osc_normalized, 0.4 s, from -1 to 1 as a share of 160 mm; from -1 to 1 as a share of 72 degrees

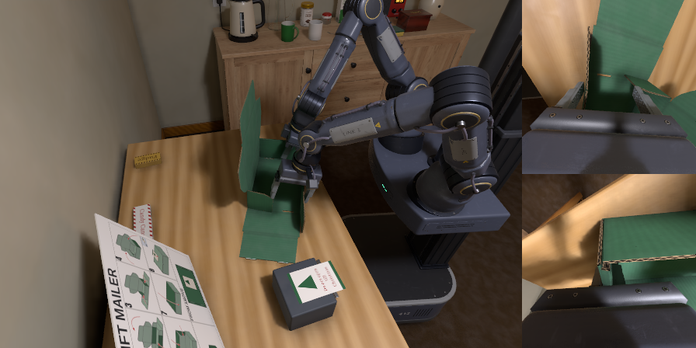R 496 -96 26, 33 -7 -94, 19 98 0, 9. L 510 147 67, 23 -4 -97, 97 -4 23, 91. Base. Camera 627 787 758, -4 -73 -68, -100 6 -1

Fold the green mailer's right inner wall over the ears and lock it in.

[-0.005, -0.003, -0.010, 0.000, 0.000, 0.000, 0.88, 0.000, 0.000, 0.000, 0.000, 0.000, 0.000, -0.65, 0.000, 0.000, 0.000]
